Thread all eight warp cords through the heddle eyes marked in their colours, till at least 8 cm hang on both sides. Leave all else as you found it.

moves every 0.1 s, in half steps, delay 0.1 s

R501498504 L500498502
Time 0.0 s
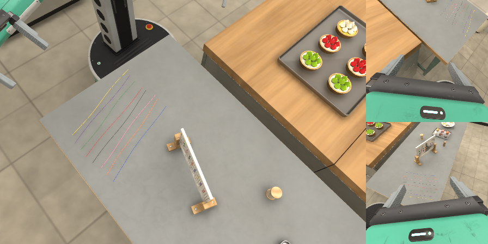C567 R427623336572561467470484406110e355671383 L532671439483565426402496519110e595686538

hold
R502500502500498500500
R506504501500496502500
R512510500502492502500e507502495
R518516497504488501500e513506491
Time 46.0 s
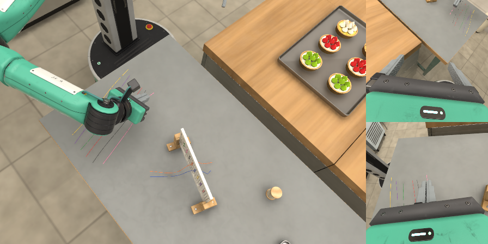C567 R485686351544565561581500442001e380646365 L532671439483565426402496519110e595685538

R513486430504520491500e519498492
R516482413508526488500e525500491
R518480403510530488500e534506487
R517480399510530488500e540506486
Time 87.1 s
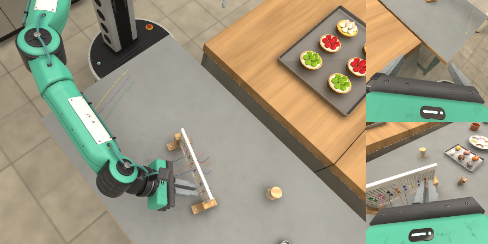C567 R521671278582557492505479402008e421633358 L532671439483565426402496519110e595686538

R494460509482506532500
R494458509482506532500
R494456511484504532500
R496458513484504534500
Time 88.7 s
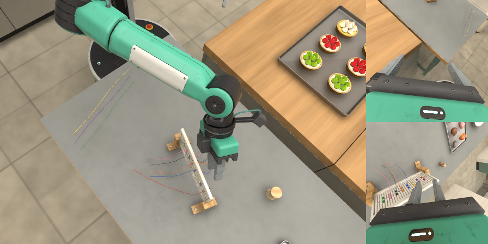C567 R532664287504584445528447420028e453615369 L532671439483565426402496519110e595685538

R500528502494502509500e522532500
R496512503497500505500
R496502503498500502500
hold
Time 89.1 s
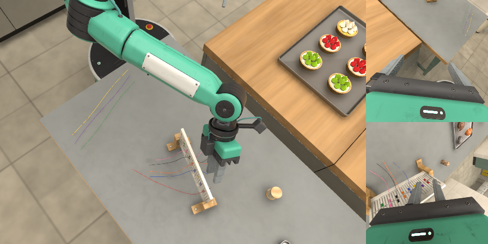C567 R532670287498581442532446422028e455619369 L532671439483565426402496519110e595685537

hold
hold
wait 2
R498498500
hold
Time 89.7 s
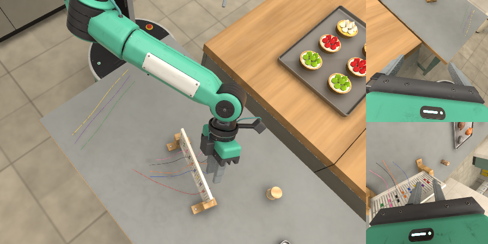C567 R532670287497581442532446422028e455619369 L532671439483565426402496519110e595685538

hold
R498498502
hold
R498504498
R498512490
R497524482
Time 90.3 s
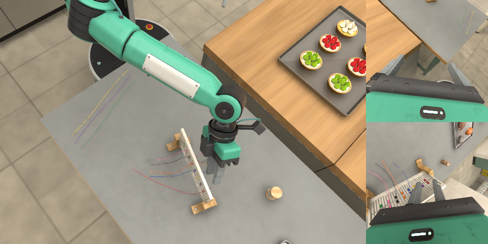C567 R532671285497581442531446422028e456620369 L532671439483565426402496519110e595685537

R498532478
R496534478
R495526485
R494516491
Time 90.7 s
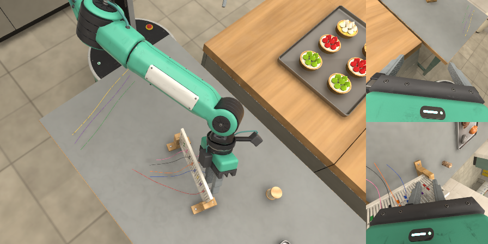C567 R532679280497582442532446422028e459626369 L532671439483565426402496519110e595685537

hold
R498500502
R499498504500500500472
hold
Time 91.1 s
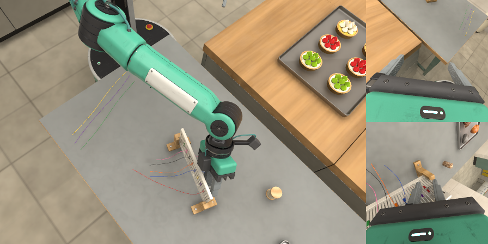C567 R532680280497581442531446422013e460627369 L532671439483565426402496519110e595685537

R496498503
hold
R499498504
R508498509503496495500
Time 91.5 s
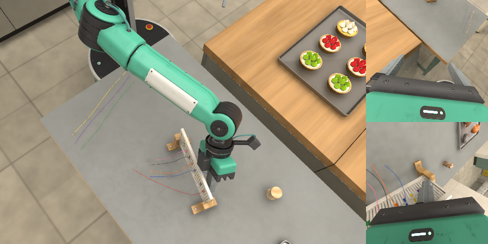C567 R532680280497581442531446422000e460627369 L532671439483565426402496519110e595685537

R521496516506492489500
R536494526509488482500
R549492533512484475500
R556494538515480471500
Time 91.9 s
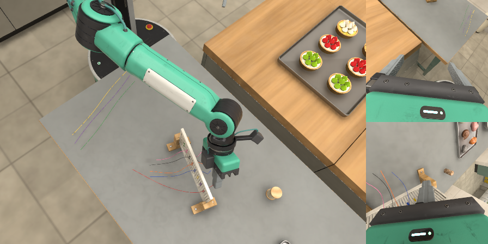C567 R538679283509584447532447421000e458627368 L532671439483565426402496519110e595685537

R556494538517480470500
R554494538515480473500
R554492536515480473500
R542492528512486477500
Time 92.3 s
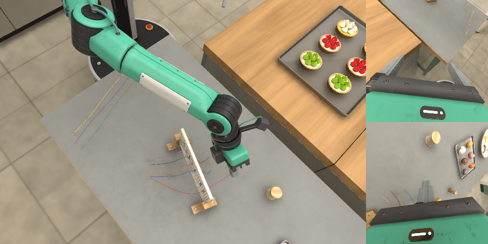C567 R550678291534585460532449420000e454628367 L532671439483565426402496519110e595685538

R527494521507490484510
R512496512502494491509
R501496506502498498500
hold
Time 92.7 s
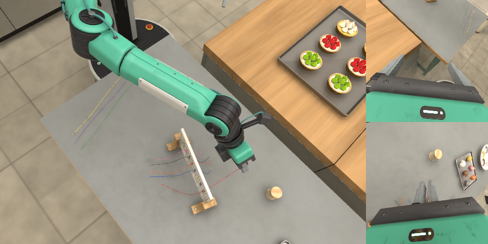C567 R555677294545583466532450420008e454631366 L532671439483565426402496519110e595685537

hold
hold
hold
hold
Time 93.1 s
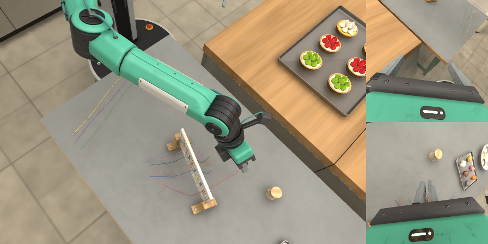C567 R555677294545583467533450420008e454631366 L532671439483565426402496519110e595685537

hold
hold
hold
hold
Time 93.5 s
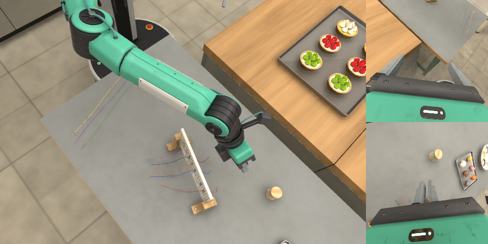C567 R555677294545583467533450420008e454631366 L532671439483565426402496519110e595685537

hold
R492494510
R481490520504498499500
R462480536506494499500
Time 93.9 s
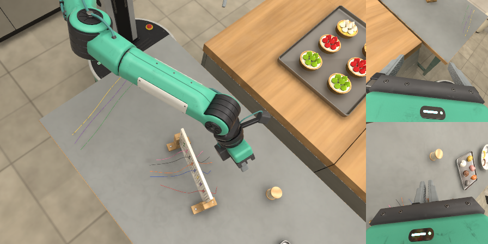C567 R554676296545583468533451419008e450630365 L533671439483565426402496520110e595685537

R447474551510490498500
R435470562512488498500e411476483
R430468569514488499500
R428466571514488499500
